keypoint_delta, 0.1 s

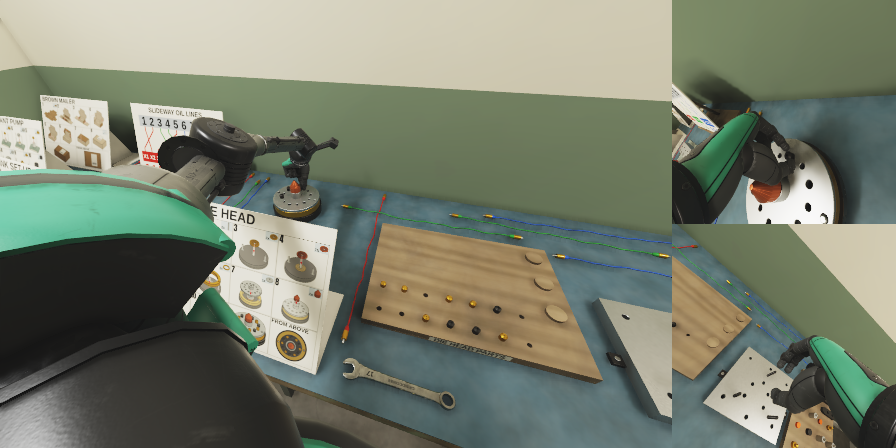R 625 250 138, 1 100 1, 24 -1 97, 31, tips 15 23 124, 24 70 125, 6 70 125, -10 40 66, -21 39 60. L -128 480 761, -1 100 0, 44 1 -90, 6, tips 15 -32 124, 16 -61 126, 7 -45 62, -10 -43 56, -22 -42 51. Base. Head 43 40. Camera 557, -1 66 75, 100 2 0

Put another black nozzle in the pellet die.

R500500500499500495501500504t500500499r500500500l500500500 L507483496504500494498500506t500505500i499494500m500501504r500502504l500501503 B500500500
